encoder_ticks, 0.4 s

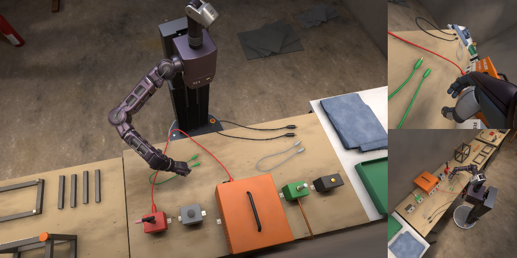R joints 48 67 -61 97 102 -51 -68, 473 -255 965, 23 -3 -97, 20 98 2, 26, tips 13 20 104, 20 59 105, 5 59 106, -8 34 56, -18 32 50. Torso joints 762. Base. Camera 805 -284 2123, -42 13 -90, 37 93 -3
2590,2814,1354,3153,3206,1473,1272,26,13,20,104,20,59,105,5,59,106,-8,34,56,-18,32,50,762,0,0,2048

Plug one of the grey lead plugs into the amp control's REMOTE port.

2622,2780,1302,3133,3204,1536,1614,26,13,20,104,20,60,105,6,59,106,-8,34,56,-18,32,50,762,0,0,2048
